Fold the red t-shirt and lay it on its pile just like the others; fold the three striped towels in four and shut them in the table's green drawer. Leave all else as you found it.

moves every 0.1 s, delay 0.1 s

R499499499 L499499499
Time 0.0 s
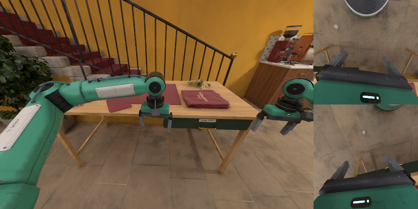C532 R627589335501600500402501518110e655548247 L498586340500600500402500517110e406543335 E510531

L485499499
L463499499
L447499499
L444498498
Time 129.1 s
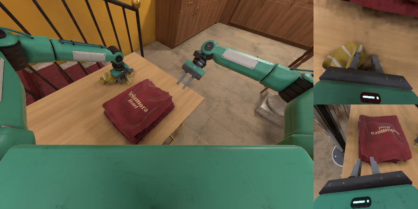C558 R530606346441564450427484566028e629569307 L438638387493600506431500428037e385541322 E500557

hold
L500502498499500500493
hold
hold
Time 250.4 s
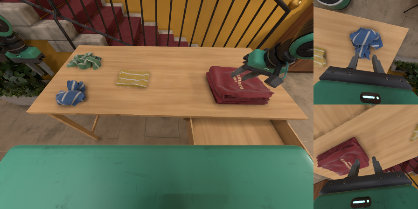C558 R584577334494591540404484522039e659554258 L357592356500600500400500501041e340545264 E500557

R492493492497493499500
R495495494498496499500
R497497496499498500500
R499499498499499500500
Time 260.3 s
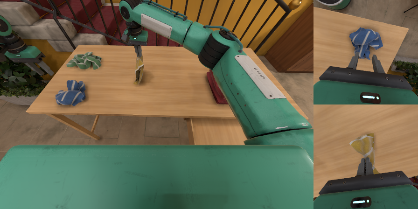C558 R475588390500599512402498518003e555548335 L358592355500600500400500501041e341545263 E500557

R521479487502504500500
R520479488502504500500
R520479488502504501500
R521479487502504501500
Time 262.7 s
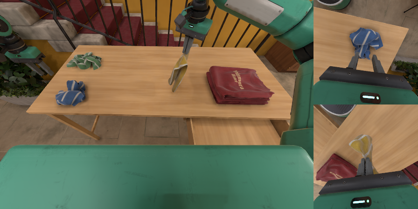C558 R531566361500599514417493555003e614536319 L358592355500600501400500501041e340545264 E500557

hold
hold
hold
hold
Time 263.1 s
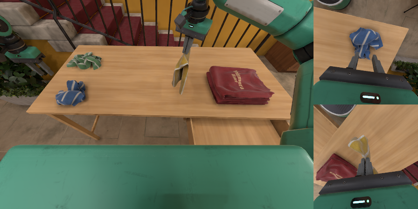C558 R531566361500599514417493555003e614536319 L358592355500600501400500501041e340545264 E500557

hold
hold
hold
hold
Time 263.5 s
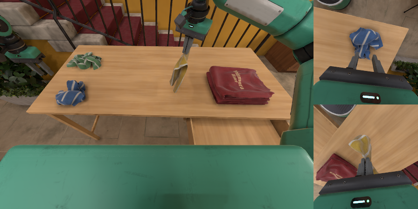C558 R531566361500599514417493555003e614536319 L358592355500600501400500501041e340545264 E500557

hold
hold
hold
hold
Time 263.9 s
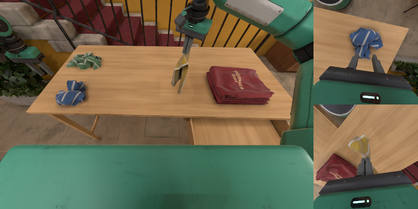C558 R531566361500599514417493555003e614536319 L358592355500600501400500501041e340545264 E500557

hold
hold
hold
hold
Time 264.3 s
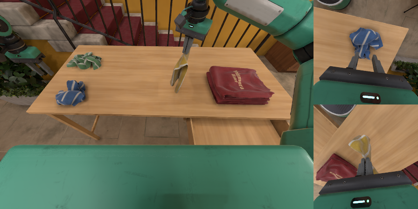C558 R531566361500599514417493555003e614536319 L358592355500600501400500501041e340545264 E500557

hold
hold
hold
hold
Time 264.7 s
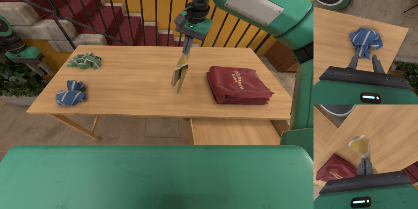C558 R531566361500599514417493555003e614536319 L358592355500600501400500501041e340545264 E500557

hold
hold
hold
hold
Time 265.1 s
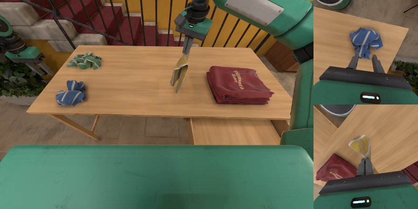C558 R531566361500599514417493555003e614536319 L358592355500600501400500501041e340545264 E500557

hold
hold
hold
hold
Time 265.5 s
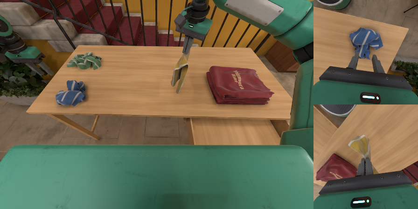C558 R531566361500599514417493555003e614536319 L358592355500600501400500501041e340545264 E500557

hold
hold
R504499497500501500500
R516499488500504501500
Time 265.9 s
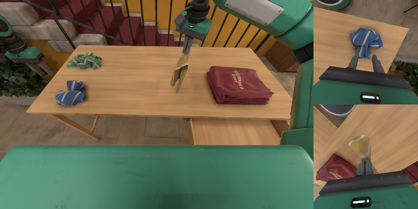C558 R531566361501599514417493555003e614536319 L358592355500600500400500501041e340545264 E500557

R530498477499507501500
R537497472499509501500
R537497472499509501500
R536497473499509501500
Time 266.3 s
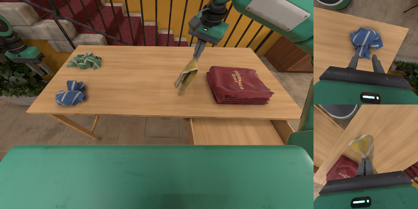C558 R543566352501599513423492564003e624537312 L358592355500600501400500501041e340545264 E500557

R536497473499509501500
R536497472498509501500e530502468
R536498472498509501500e528503467
R536497473499509501500e527504465
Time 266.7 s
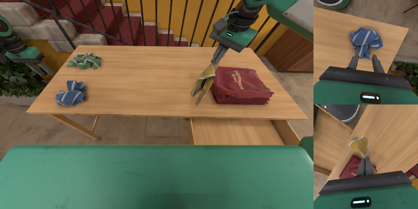C558 R559565340500599511433492574003e638539299 L357592355500600500400500501041e340545264 E500557

R536497473499508501500
R536497472499508501500
R536498472498509501500
R536498473498509501500
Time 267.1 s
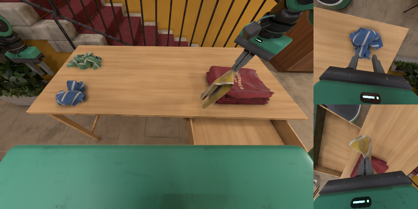C558 R574564328500599510443491582003e649541282 L357592356500600501400500501041e340545264 E500557

R536498474499509501500
R537501478499510500500
R538505484498510500500
R538507487497510500500
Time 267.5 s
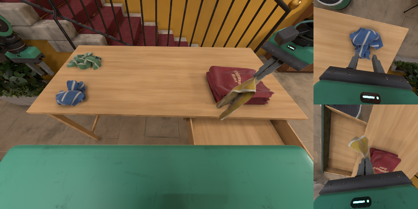C558 R590565319500600509456492589003e657545263 L357592356500600501400500501041e340545264 E500557

R538507487497511500500
R538507486498511500500
R538507485499510500500
R538507486499511500500
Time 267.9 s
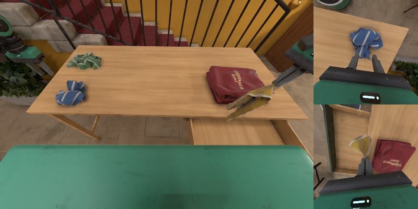C558 R609568312500600505472496596003e661551242 L357592356500600500400500501041e340545264 E500557

R538507486498511500500
R538507486498511500500
R538507486498510500500
R538506486498510500500e498507475
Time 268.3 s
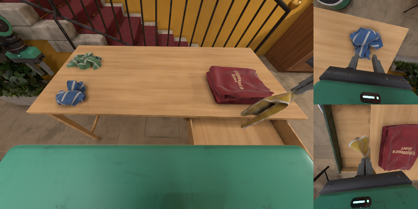C558 R623571307500600502487498599003e661552231 L357592356500600501400500501041e340545264 E500557

R537507487498510500500e499508478 Le500499501
R532511492499507500500
R527514497500503500500
R525516498500502499500
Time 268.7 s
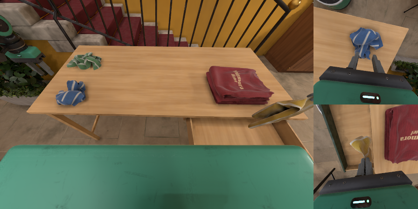C558 R639577304499600500499500600003e659555219 L357592356500600501400500501041e340545265 E500557

R525515498
R525515498500501500500
R525514498501502500500
R525515499
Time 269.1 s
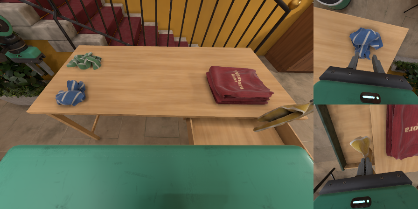C558 R649583303499600500500500600003e659555215 L357592356500600500400500501041e340545264 E500557

R525515499500501499500
R524515498500502499500e499501499
R523515498e499503498
R518516499
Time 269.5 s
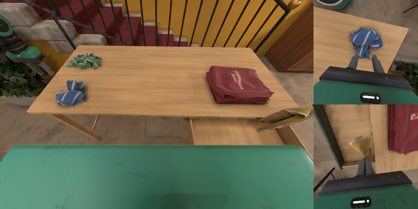C558 R660590303500600500503500600003e658555212 L357592356500600500400500501041e340545264 E500557

R512517500
R508517500
R508517500
R509518500
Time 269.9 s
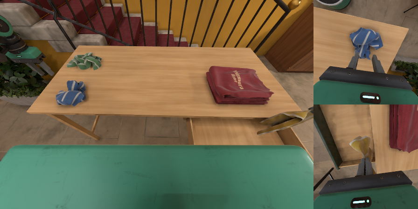C558 R665598304500600500503500600003e658555211 L357592356500600501400500501041e340545264 E500557

R508518500
R508518500
R508516500
R505509500
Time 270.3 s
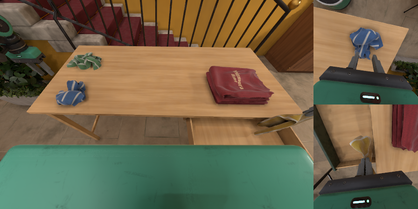C558 R669606304500600500503500600003e658555211 L357592356500600501400500501041e340545265 E500557

hold
R499499499
hold
hold
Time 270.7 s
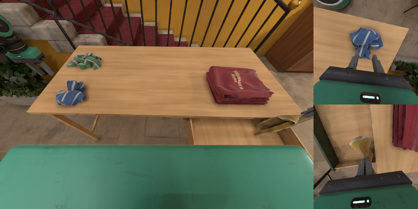C558 R670608304500600500503500600003e658555212 L357592356500600501400500501041e340545265 E500557

hold
hold
R499499499
hold
